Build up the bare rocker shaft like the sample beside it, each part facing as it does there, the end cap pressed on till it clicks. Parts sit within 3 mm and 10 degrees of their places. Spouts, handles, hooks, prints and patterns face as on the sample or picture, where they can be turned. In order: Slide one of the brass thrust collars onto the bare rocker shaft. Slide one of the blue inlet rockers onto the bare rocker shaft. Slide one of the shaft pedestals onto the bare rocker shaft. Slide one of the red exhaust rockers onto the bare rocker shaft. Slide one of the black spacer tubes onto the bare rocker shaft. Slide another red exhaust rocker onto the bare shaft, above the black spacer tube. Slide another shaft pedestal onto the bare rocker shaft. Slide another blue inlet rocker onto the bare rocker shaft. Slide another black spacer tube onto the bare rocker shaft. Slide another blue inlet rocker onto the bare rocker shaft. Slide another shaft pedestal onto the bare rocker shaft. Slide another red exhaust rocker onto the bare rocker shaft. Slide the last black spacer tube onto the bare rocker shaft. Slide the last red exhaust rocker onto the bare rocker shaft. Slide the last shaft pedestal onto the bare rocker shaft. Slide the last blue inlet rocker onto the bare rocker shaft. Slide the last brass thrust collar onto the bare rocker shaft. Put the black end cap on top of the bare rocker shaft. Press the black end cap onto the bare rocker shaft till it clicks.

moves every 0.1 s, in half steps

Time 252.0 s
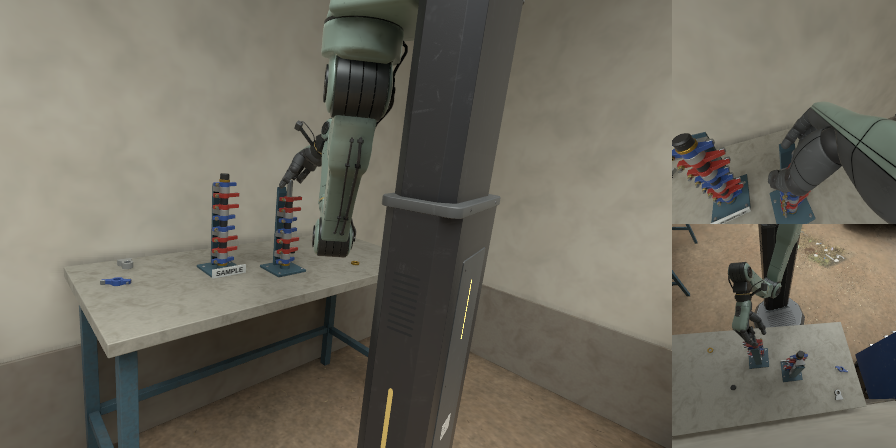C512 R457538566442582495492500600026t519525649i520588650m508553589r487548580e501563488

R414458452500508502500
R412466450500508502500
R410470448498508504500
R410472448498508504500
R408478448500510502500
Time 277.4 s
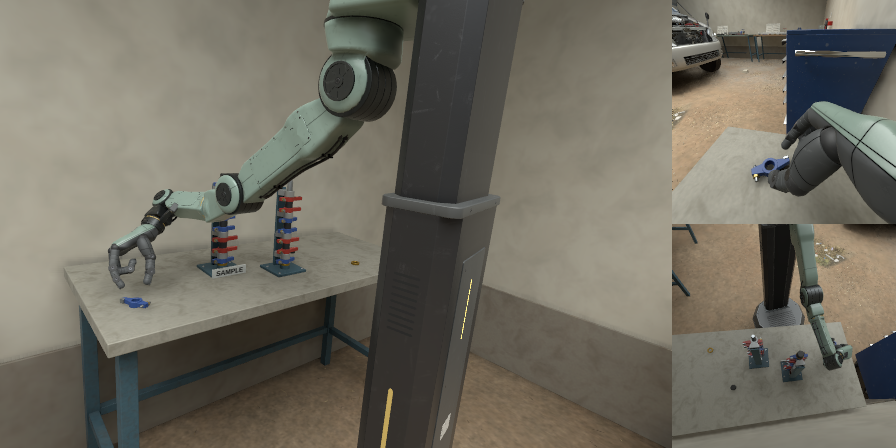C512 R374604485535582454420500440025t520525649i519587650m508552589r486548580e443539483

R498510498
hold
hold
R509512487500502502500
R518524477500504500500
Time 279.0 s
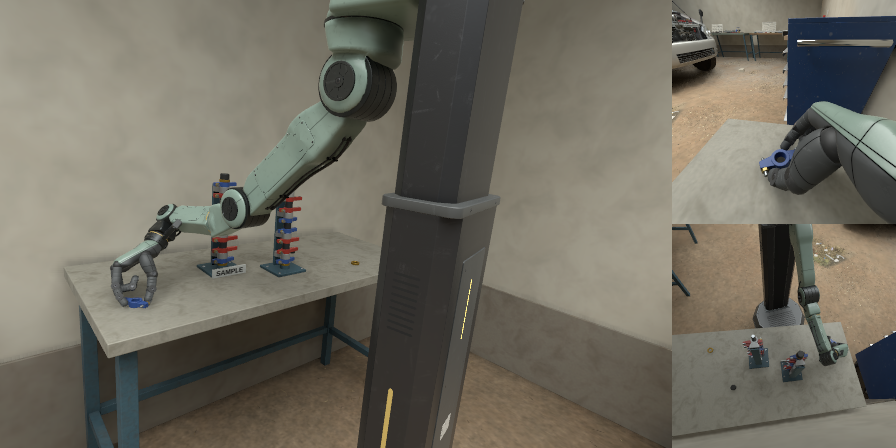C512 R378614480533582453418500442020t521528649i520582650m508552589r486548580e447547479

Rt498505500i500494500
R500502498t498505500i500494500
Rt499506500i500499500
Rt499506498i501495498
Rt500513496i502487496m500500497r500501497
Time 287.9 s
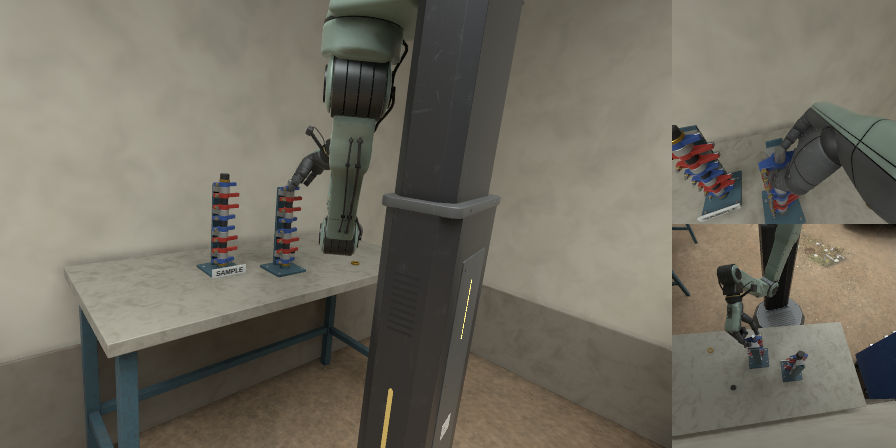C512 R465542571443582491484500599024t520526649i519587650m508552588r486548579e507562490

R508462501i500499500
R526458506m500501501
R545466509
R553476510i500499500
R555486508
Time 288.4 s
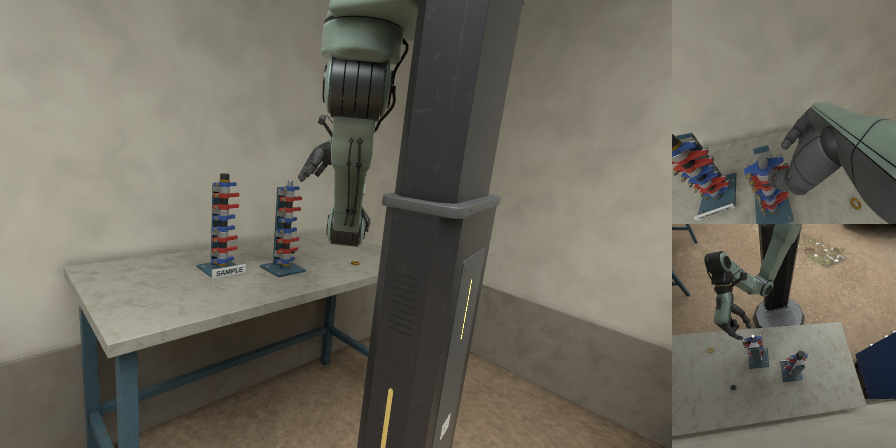C512 R474533572443582491484500599024t520526649i520587650m508552589r486548580e511557497

R543492507
R526496504
R512498501500498500500
hold
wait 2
Rt500499500i500501500
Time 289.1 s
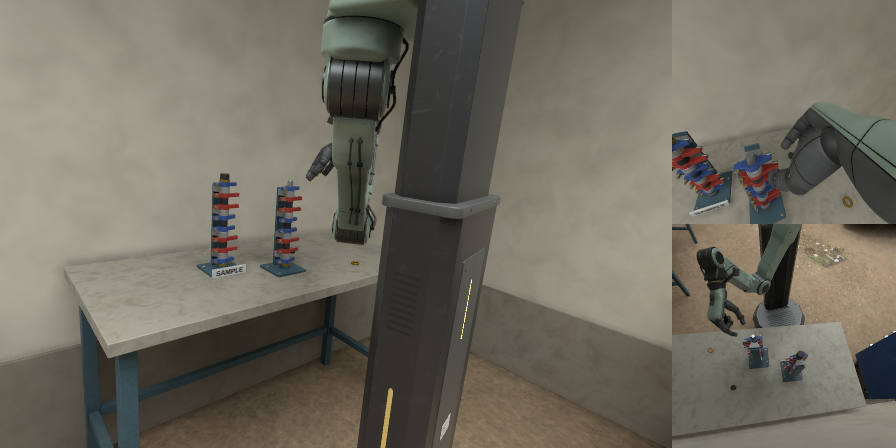C512 R481532573443582490483500599024t520526649i520587650m508552589r486548580e515556498

Rt499491502i499511502
Rt499477502i499524501
Rt500469499i500532498
Rt501471496
Rt501482497i501515497
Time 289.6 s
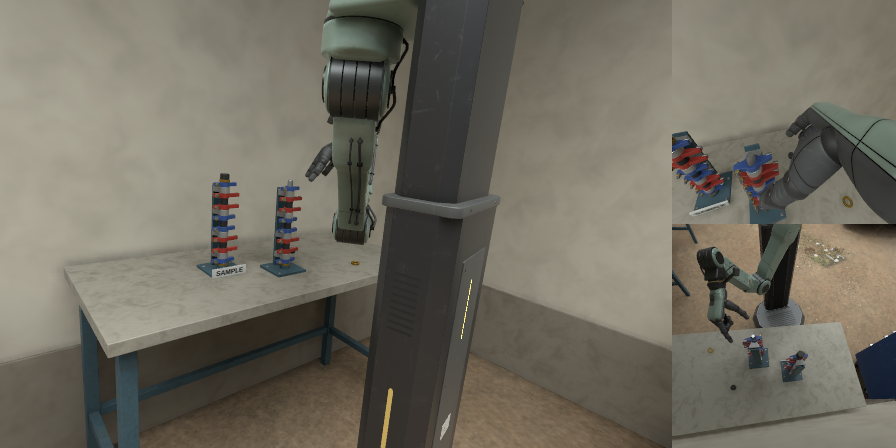C512 R481532573443582491483500599075t520492648i519620649m508553589r486548580e515556498

Rt500491498
hold
hold
R515520509500504500500t500508501i500497501
R531544518500510500500t500511502i500493502
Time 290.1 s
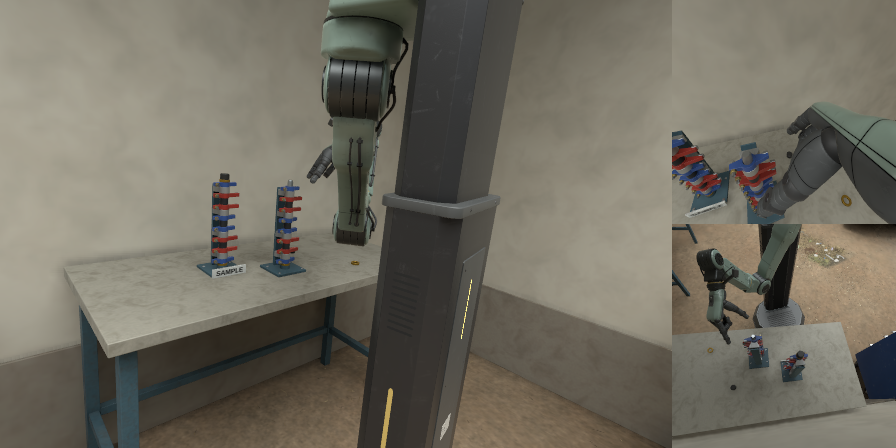C512 R483535575443582492485500599077t520492648i520624649m508553589r486548580e516556497

R546564525500514498500t500513501i500490501
R554574528500516498500t500512500i500490500
R558580530500516498500t500510500i500490500
R558582532502516498500t500509499i500491500
R558582532502518498500t500509495i500490499
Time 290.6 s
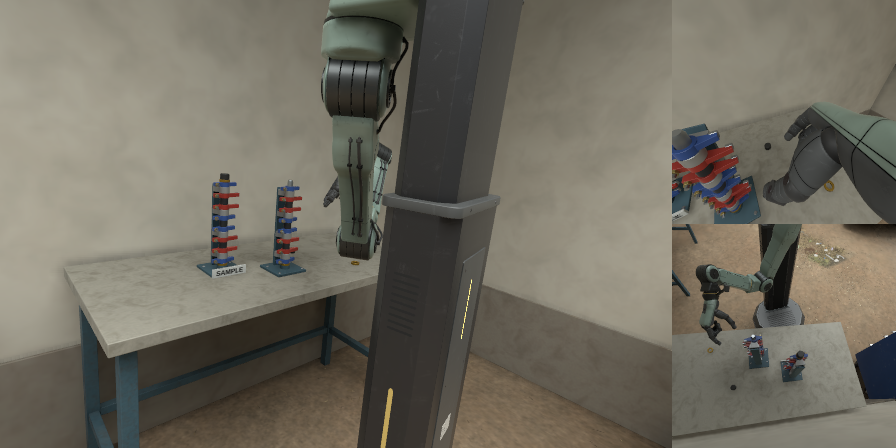C512 R498556583443582500500500600051t520509648i520606650m508553589r486548580e519563487

R558582530500518498500t501511488i500490493
R558584532500518496500t501511483i500490488
R558584532502518496500t501505489i502490484
R559582534502518498500t501504491
R558582532500518498500t501503496i501496493
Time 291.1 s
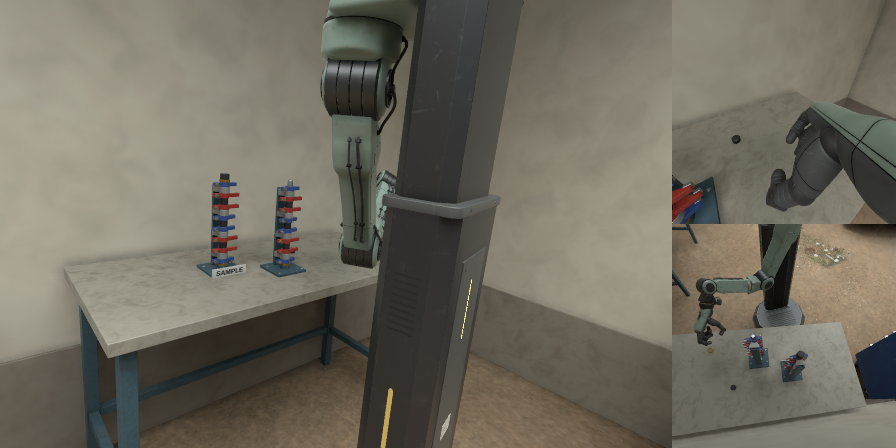C512 R513577591445583508514500599031t521521632i522591633m508553589r486548580e521566481

R558584532500518498500t501504497i500500501
R556584532502518496500t501507498i500497502m500500498r500500498
R554582532502518496500t500500499i500498499m500500501r501500500
R548578531502516498500t499499502i500498498m500499500
R540568527500514498500t500503499i501494495m500500497r500501498
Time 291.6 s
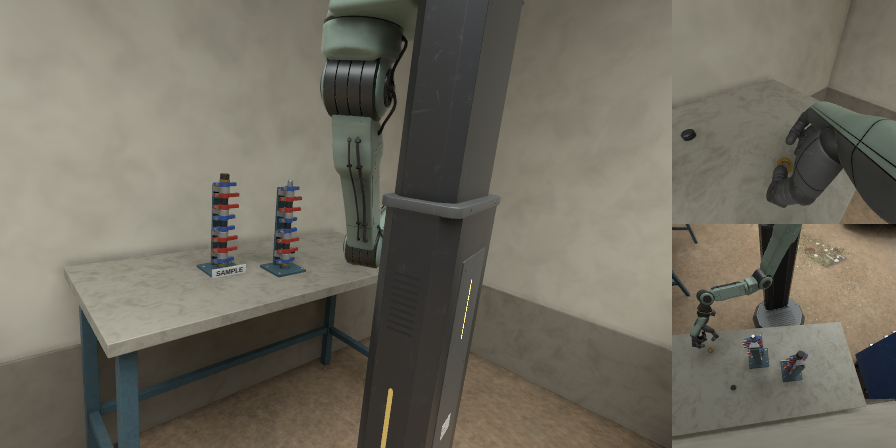C512 R530602601448584516530501595025t522525629i522587631m508552589r487548579e524565481

R530556522500510498500t500499500i500501499m500500501r499500501
R517540517502506498500i500502500m500500501
R507528510502504498500
R500516506i500501500
R500510504
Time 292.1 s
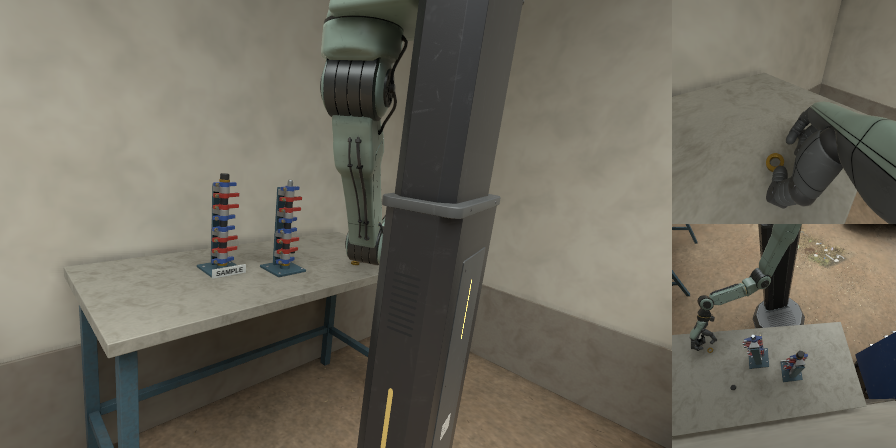C512 R533611604450584518534500594026t522525628i522588630m508552589r486548580e525564484

R500504502
hold
hold
hold
R488510505
R477520512
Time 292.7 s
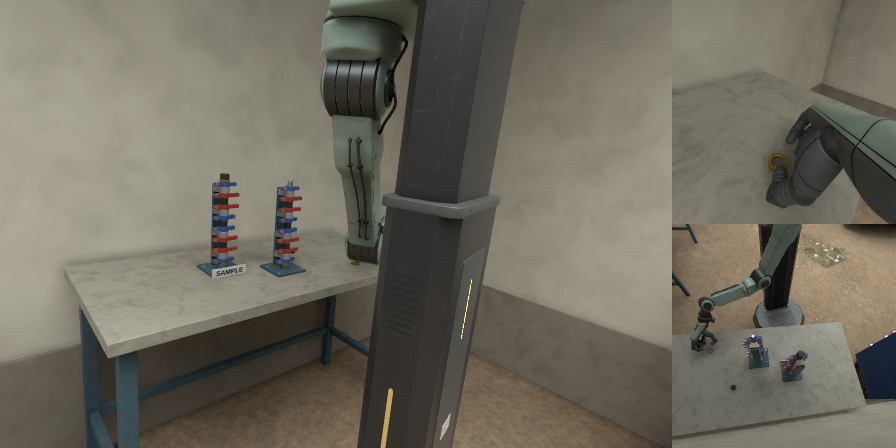C512 R531613605450585518534500594026t522525628i522588630m508552589r486548580e525564484

R477528512
R484528507
R492524503
R498518500
hold
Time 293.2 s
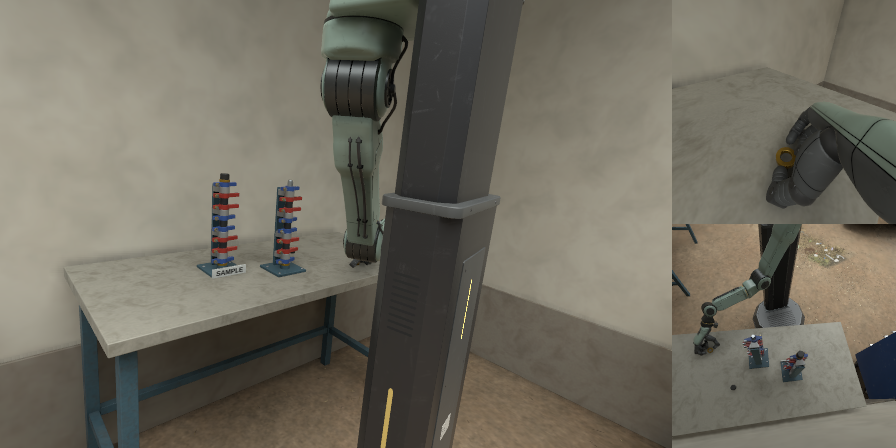C512 R529619607450584518534500594026t522525628i522588630m508552589r486548580e524563486

hold
Rt500502500i500499500
Rt500505500i500495500
R500502500
Rt500504500i500495500
Ri501496500
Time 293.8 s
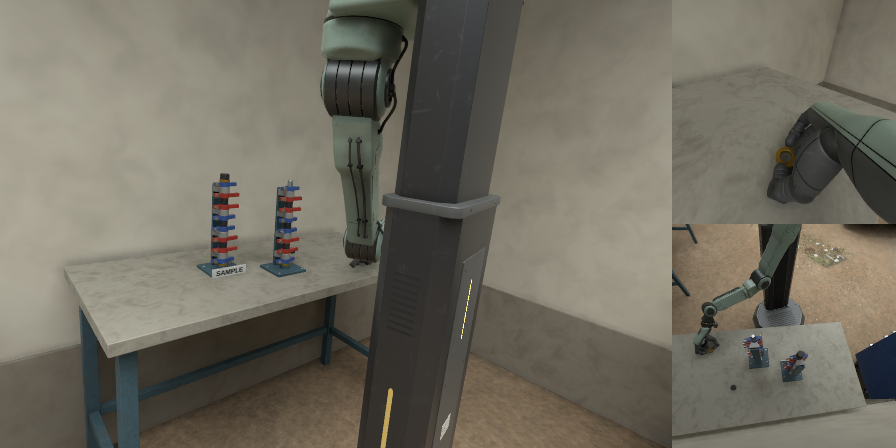C512 R529619607450585518534500594019t523530628i523582630m508552589r486548580e524563486

Ri501496500
Rt500502500i501496500
Rt500503500i500499500
Rt499500500r500500499
Rt500502499i500497499m500500497r501500497
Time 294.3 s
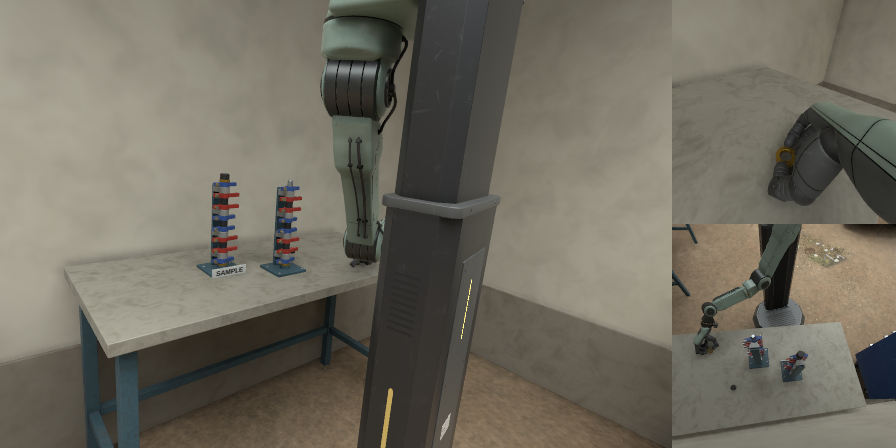C512 R529619607450585518534500594016t523531629i523580630m508552589r486548580e524563486

R500500500m500500496r501500496
R500496500t500503499i501496499
R500492500m500500496r500500496
R500486500t499501500i500497500m500500496
R500482500r500501497
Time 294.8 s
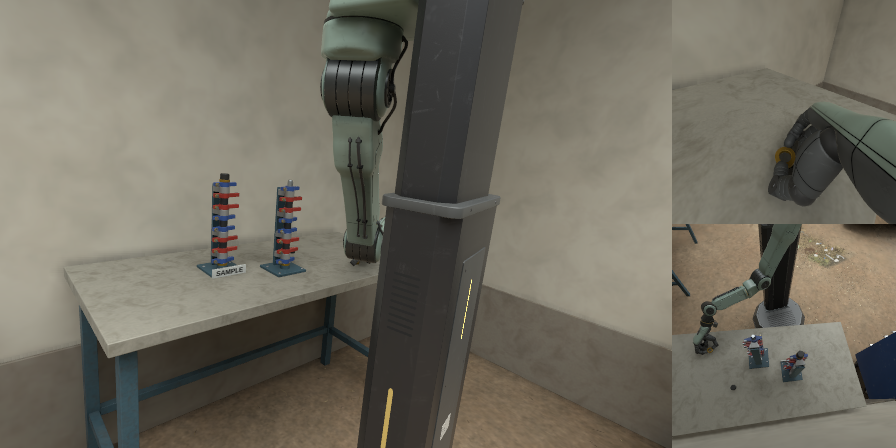C512 R529617607450585518534500594015t522532629i523579631m508552582r487548574e524563485

R500478500
R500476500t500501499
R500480500
R500484500
R500490500
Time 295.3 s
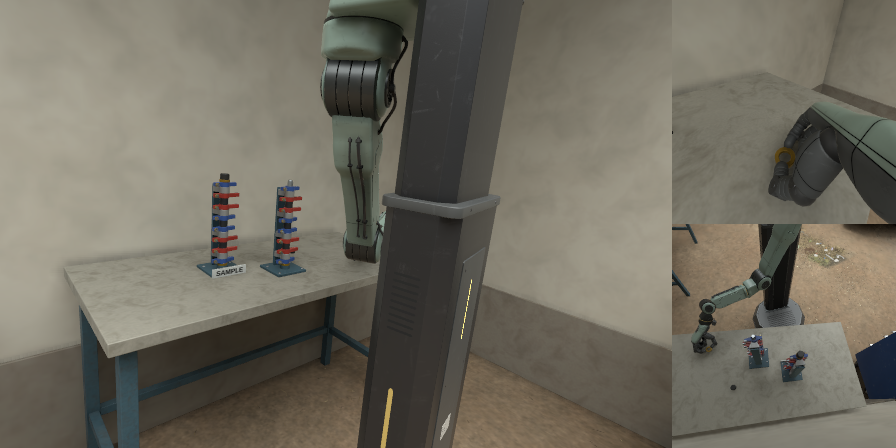C512 R529612607450585518534500594014t522532629i523579631m508552582r487549573e524564485

hold
hold
hold
R485478491500498500500
R471454482498496500500
R456436475498494502500
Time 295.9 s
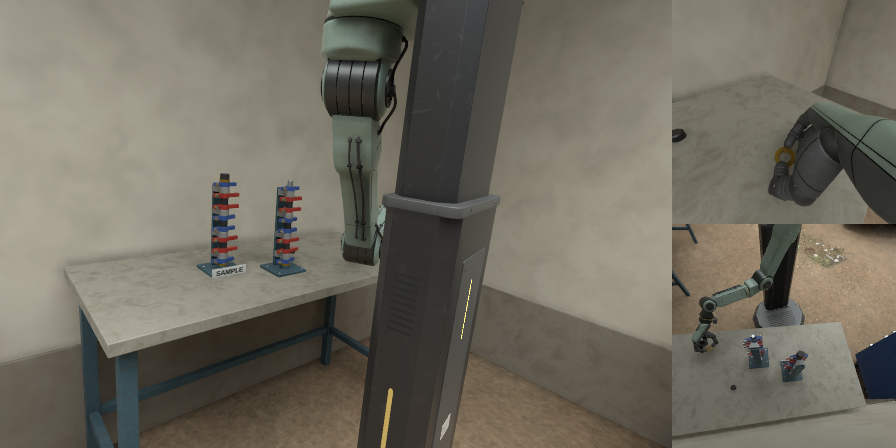C512 R524605604449585517533501595014t522532629i523579631m508552582r487549573e522565483

R448424472498492502500
R444418470498492502500i501497498
R444416468498492502500t500502499
R444414468498490502500t500503499i501495498m500501499r499501499
R444414470496490504500t500504499m500501498r499501498
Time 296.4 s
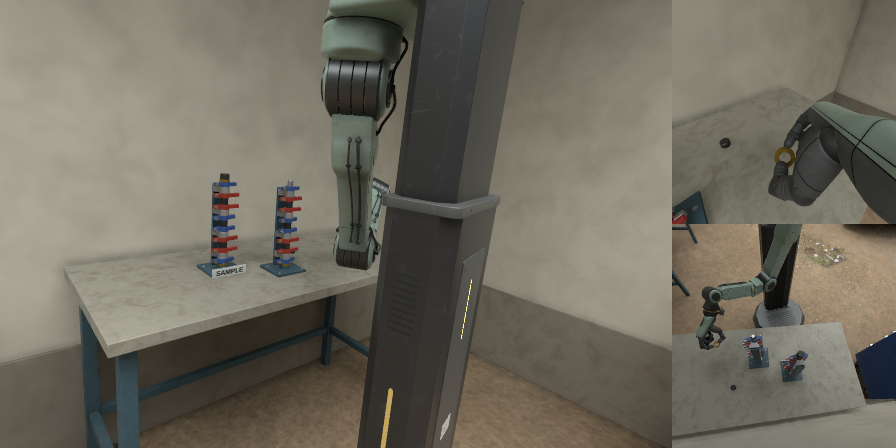C512 R509582596447584513526502597015t523532629i523579630m508553581r486550572e518567480

R444416470496490504500m500501497
R444414468496490502500r500501498
R442414468498492502500
R442414470498492502500
R442416468496490502500
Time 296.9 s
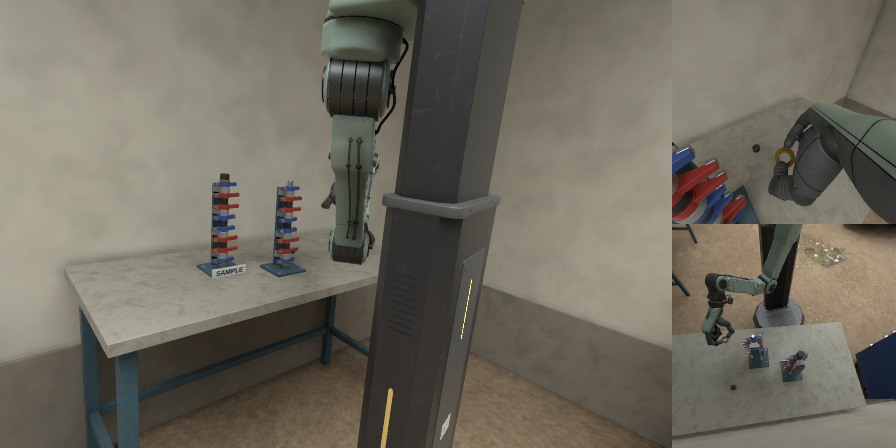C512 R493559587445583508519504598015t523532629i523578631m508554579r486551570e514565484

R442416468496490504500
R440418468496490504500
R437420466496490502500
R437424464496490502500
R435430464498492502500
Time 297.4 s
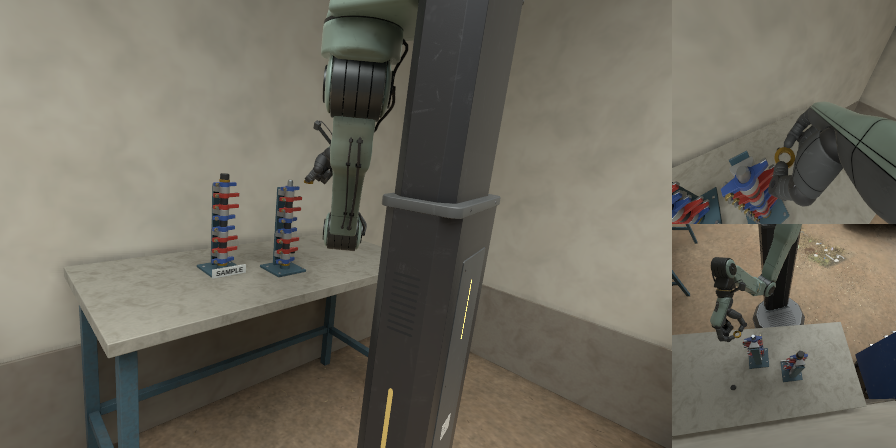C512 R477537578443582501511506599015t523532629i523578631m508554579r486551570e509560494

R439448466498492502500
R446468470498492500500
R452490475498494496500
R462506479498496494500
R477512488497496492500i500496499
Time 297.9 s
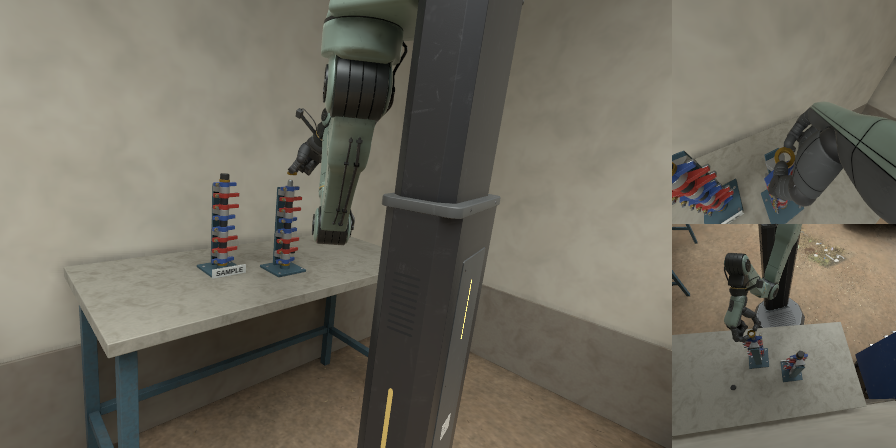C512 R464532571445584498507507600015t523532629i523578631m508554579r486551570e502557496

R490510495497498492500t500503498
R498508500500498494500i500497499m500500501r500499501
R500506500500498496500m500499502r500499502
R500502500500500498500m500499503
Rt500502499r500500502
